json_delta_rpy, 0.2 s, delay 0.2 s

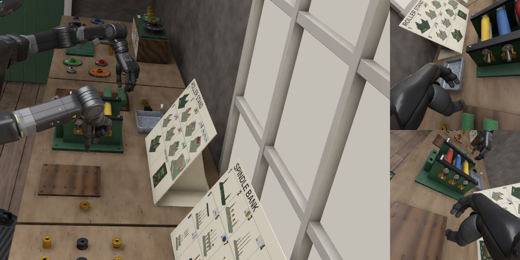R 535 -193 118, 1 1 -100, 0 100 1, 36, tips 16 21 124, 24 72 125, 7 72 125, -10 40 66, -21 39 59. L 532 300 118, 1 -1 -100, -73 68 -1, 36, tips 15 -21 124, 24 -72 125, 6 -72 125, -10 -40 66, -22 -39 59. Base. Camera 869 -1571 918, -1 90 -45, 98 9 15

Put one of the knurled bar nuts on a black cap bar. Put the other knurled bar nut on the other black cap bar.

{"right": {"position": {"x": 9.8, "y": -44.9, "z": -15.1}, "rotation": {"roll": 0.0, "pitch": 0.1, "yaw": -3.8}}, "left": {"position": {"x": 18.8, "y": 35.9, "z": -16.1}, "rotation": {"roll": 0.3, "pitch": 0.2, "yaw": 7.2}}}
